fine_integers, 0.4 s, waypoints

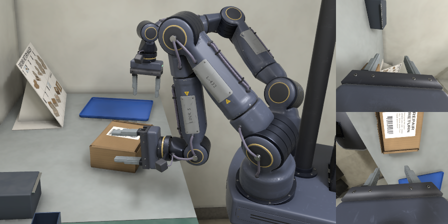R 542 -144 187, 1 1 -100, 99 16 1, 70. L 465 226 150, 98 15 -9, 9 1 100, 70. Base. Camera 11 1098 632, 31 -88 -36, -94 -35 4
54182,-14414,18682,20290,23941,204,7042,46534,22616,15034,11938,13951,12734,7001,0,0,0

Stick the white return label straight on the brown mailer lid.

54887,-18860,20494,20333,23980,-1,7039,46522,22643,15030,11930,13952,12743,7001,-9,8,-2
